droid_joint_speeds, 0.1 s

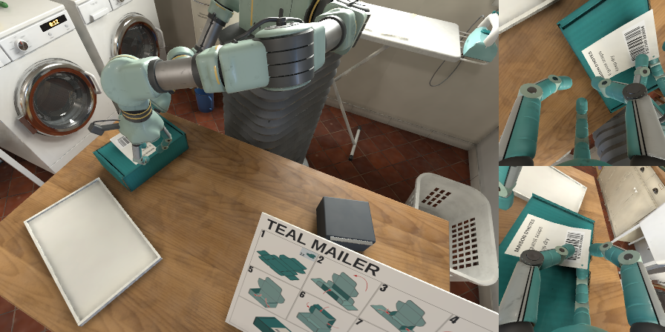R joints 32 6 -40 117 132 110 -87, 586 -50 922, 86 3 -50, 1 -100 -4, 24, tips 0 -20 146, 18 10 147, -17 10 146. L joints 105 19 -115 75 -87 78 -55, 594 81 947, 3 -17 -98, 15 -97 18, 32, tips 0 24 147, 21 -12 147, -20 -12 147. Torso joints 341. Base. Camera 693 550 1466, -42 -41 -81, -74 67 5

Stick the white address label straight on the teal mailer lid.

[0.00, 0.00, 0.00, 0.00, 0.00, 0.00, 0.00, 0.81, 0.000, 0.000, 0.000, 0.000, 0.000, 0.000, -0.010, 0.000, 0.007, -0.11, -0.38, -0.01, -0.35, 0.00, 0.07, 0.02, 0.77, 0.000, 0.000, 0.000, 0.000, 0.000, 0.000, 0.000, 0.000, 0.000, 0.000, 0.000, 0.000, 0.00]
